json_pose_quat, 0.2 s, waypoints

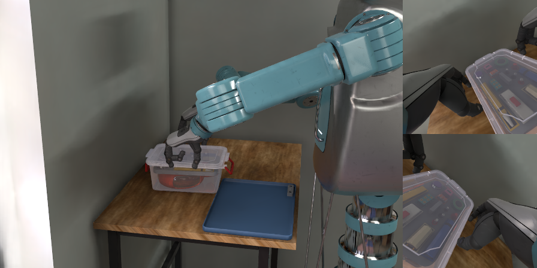R 511 -233 98, 0 0 -100, 100 5 0, 32, tips 15 15 125, 15 79 126, 6 44 74. L 501 -46 95, 2 -30 -95, -100 -5 0, 32, tips 15 -14 124, 15 -79 125, 6 -44 75. Base. Camera 192 1244 598, 19 -94 -30, -98 -20 1
{"right": {"position": [0.511, -0.233, 0.098], "rotation": [0.003, 0.688, 0.726, 0.000], "gripper": 0.032, "thumb": [0.015, 0.015, 0.125], "index": [0.015, 0.079, 0.126], "middle": [0.006, 0.044, 0.074]}, "left": {"position": [0.501, -0.046, 0.095], "rotation": [0.103, 0.716, -0.681, 0.110], "gripper": 0.032, "thumb": [0.015, -0.014, 0.124], "index": [0.015, -0.079, 0.125], "middle": [0.006, -0.044, 0.075]}, "base": [0.000, 0.000, 0.000]}

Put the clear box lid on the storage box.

{"right": {"position": [0.499, -0.240, 0.097], "rotation": [0.002, 0.728, 0.685, 0.000], "gripper": 0.033, "thumb": [0.021, 0.014, 0.125], "index": [0.015, 0.078, 0.126]}, "left": {"position": [0.510, -0.058, 0.096], "rotation": [0.112, 0.678, -0.719, 0.107], "thumb": [0.020, -0.014, 0.124], "index": [0.015, -0.079, 0.126], "middle": [0.006, -0.043, 0.074]}}
